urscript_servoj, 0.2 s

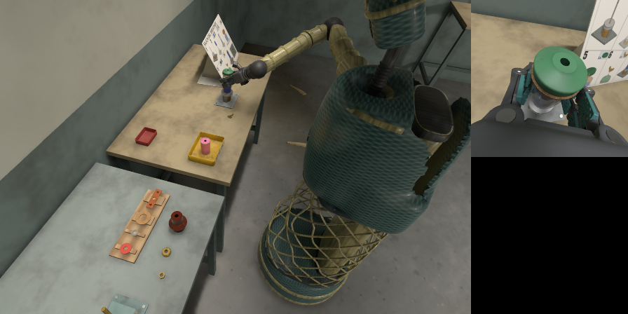R joints 100 73 66 131 27 68 90, 713 -370 134, 78 -18 -59, -22 -97 0, 55. Torso joints 637. Base. Camera 205 892 1014, 21 -63 -74, -93 -37 5
servoj([1.7483, 1.2661, 1.1499, 2.2855, 0.4716, 1.1816, 1.5645])
rq_move(130)
set_torso([0.637])
set_base([0.000, 0.000, 0.0000])

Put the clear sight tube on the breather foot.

servoj([1.7351, 1.2633, 1.1407, 2.2809, 0.4496, 1.1740, 1.5796])
rq_move(143)
set_base([0.000, 0.000, -0.0003])
